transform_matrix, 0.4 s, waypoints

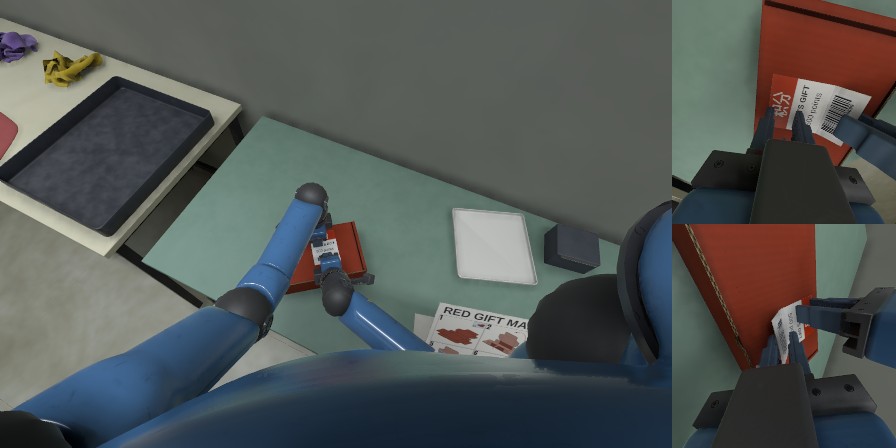R 441 -64 103, 71 -1 -71, 71 0 71, 16. L 521 -46 92, 3 -1 -100, -100 1 -3, 28. Base. Head -12 61. Camera 92 -13 947, 47 -10 -87, -21 -98 0
right matrix: 0.007 0.708 0.706 0.441 1.000 0.003 -0.014 -0.064 -0.012 0.706 -0.708 0.103; gripper: 0.016
left matrix: -0.010 -0.999 0.030 0.521 -1.000 0.010 -0.005 -0.046 0.005 -0.030 -1.000 0.092; gripper: 0.028
base: 0.000 0.000 0.000
head: -0.210 1.066

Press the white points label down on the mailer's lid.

right matrix: 0.008 0.709 0.706 0.422 1.000 -0.002 -0.009 -0.068 -0.005 0.706 -0.709 0.115; gripper: 0.040
left matrix: -0.010 -1.000 0.024 0.520 -1.000 0.010 -0.006 -0.078 0.006 -0.024 -1.000 0.100
